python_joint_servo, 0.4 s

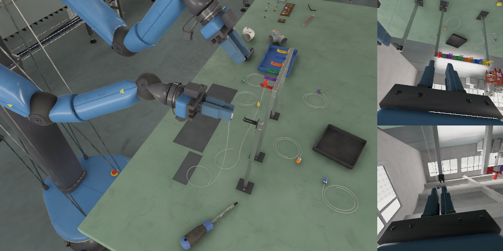R joints -26 31 77 -49 -33 43, 782 22 317, 100 3 -7, -3 100 -5, 11. L joints -3 45 93 -2 -93 1, 760 183 380, 71 -1 -71, 2 100 0, 28. Torso joints 744. Camera 902 -429 766, -31 61 -73, 91 42 -3
right.servo_j([-0.449, 0.545, 1.350, -0.853, -0.570, 0.746])
right.gripper.move(0.011)
left.servo_j([-0.057, 0.786, 1.622, -0.026, -1.624, 0.023])
left.gripper.move(0.028)
torso.move(0.744)

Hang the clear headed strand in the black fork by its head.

right.servo_j([-0.471, 0.602, 1.247, -1.099, -0.552, 1.026])
right.gripper.move(0.000)
